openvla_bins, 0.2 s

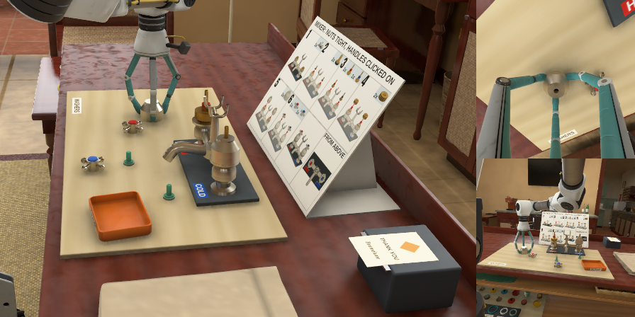R -203 -111 1511, -5 89 45, -78 25 -58, 49, tips 0 -29 199, 27 16 199, -27 16 199. Base. Camera 626, 6 -89 -45

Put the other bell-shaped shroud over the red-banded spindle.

128 127 127 128 128 128 49 128 128 128 128 128 128 128 128 128 128 128 128
